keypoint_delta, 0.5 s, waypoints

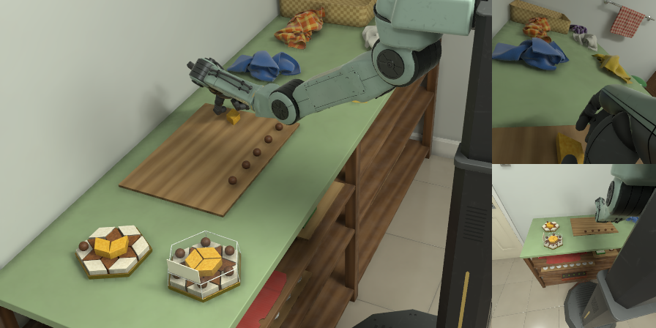R -141 1168 1942, -15 96 25, 86 0 51, 25, tips 23 25 129, 22 87 130, 8 52 90, -13 48 80. Base. Camera 1996, -5 58 81, 100 8 0

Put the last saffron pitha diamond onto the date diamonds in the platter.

R501524501496500497504500502t500500500i500500500m500500500r500500500 B500500500
